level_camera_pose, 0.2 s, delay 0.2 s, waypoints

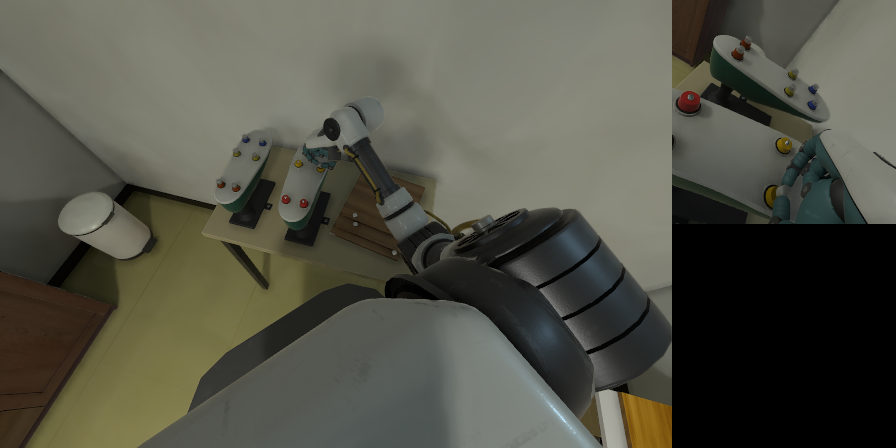R -44 592 511, -1 100 0, -90 -1 44, 3, tips 18 34 106, 18 58 108, 7 45 62, -10 43 56, -22 42 51. Base. Head -33 61. Camera 785, 0 88 48, 100 0 0
R489648378499600500410499544003t500500500i500500500m500500500r500500500l500500500 B500500500 E500500

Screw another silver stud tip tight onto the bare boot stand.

R489649378500600500421500561000t500505498i501495498m500499501r500499500l501499501 E501500
